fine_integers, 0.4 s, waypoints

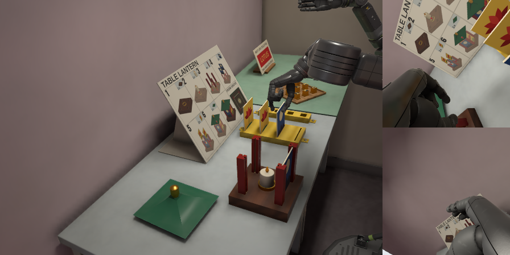R 443 -252 492, 16 99 3, 99 -17 3, 96, tips 15 -12 123, 21 106 124, 4 106 125, -13 107 122, -28 104 102. L 460 168 209, 0 43 -90, -100 -4 -2, 10, tips 15 -29 124, 15 -65 125, 6 -43 74, -10 -41 66, -21 -40 59. Base. Camera 199 1169 725, 46 -74 -49, -87 -48 -9
44293,-25208,49165,-12981,-11303,-13640,9600,1494,-1202,12307,2112,10565,12424,394,10633,12532,-1255,10669,12163,-2814,10436,10223,46040,16765,20861,-20114,19329,4306,1042,1515,-2879,12444,1507,-6529,12546,647,-4314,7370,-973,-4057,6598,-2103,-3955,5947,0,0,0

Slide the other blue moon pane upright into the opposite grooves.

44267,-25283,49185,-12981,-11320,-13643,9600,1492,-1200,12307,2112,10562,12425,393,10631,12533,-1256,10666,12164,-2815,10434,10224,48844,1823,16716,-19642,19809,4423,1033,1547,-2844,12438,1544,-6558,12513,640,-4325,7392,-976,-4066,6594,-2080,-3955,5959,-5,14,-1
